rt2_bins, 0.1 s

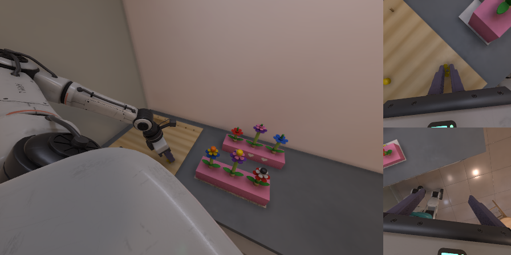R 366 -246 339, 0 0 -100, 0 -100 0, 128. L 300 441 30, 27 -5 -96, -19 -98 0, 16. Base. Head 51 40. Camera 124 66 550, 48 60 -64, 78 -63 0

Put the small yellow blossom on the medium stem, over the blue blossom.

0 128 128 128 128 128 128 0 128 128 134 128 128 128 234 128 128 128 128 128
